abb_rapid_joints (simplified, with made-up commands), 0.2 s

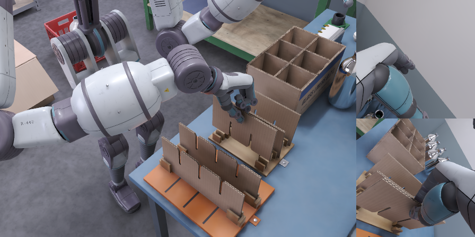R joints 51 34 -62 115 51 -55 -25, 555 73 923, 33 8 -94, 6 99 11, 0, tips 21 50 153, 24 69 154, 9 55 80. L joints 22 -3 28 133 0 -67 63, 627 442 1160, 89 -21 -40, -26 -96 -9, 119, tips 21 14 152, 30 -130 154, 6 -130 154. Torso joints 551. Camera 930 -455 1603, -52 43 -74, 67 74 -5
T_ROB_R: MoveAbsJ [50.9,34.1,-61.9,115.5,50.5,-55.0,-24.7], v10, fine, tool0;
T_ROB_R: g_MoveTo 0.0;
T_ROB_R: Set_thumb [21.4,49.6,152.8];
T_ROB_R: Set_index [24.5,69.5,154.3];
T_ROB_R: Set_middle [8.8,54.7,80.0];
T_ROB_L: MoveAbsJ [21.9,-3.3,28.2,133.1,-0.2,-66.6,63.0], v10, fine, tool0;
T_ROB_L: g_MoveTo 119.0;
T_ROB_L: Set_thumb [21.4,13.5,151.9];
T_ROB_L: Set_index [29.9,-129.6,153.6];
T_ROB_L: Set_middle [5.8,-130.1,154.5];
Set_torso [551.1];

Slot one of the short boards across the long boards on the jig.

T_ROB_R: MoveAbsJ [50.9,34.0,-61.8,115.5,50.6,-55.1,-24.7], v10, fine, tool0;
T_ROB_R: Set_thumb [22.5,62.6,148.4];
T_ROB_R: Set_index [26.3,58.0,150.0];
T_ROB_R: Set_middle [8.8,55.6,78.1];
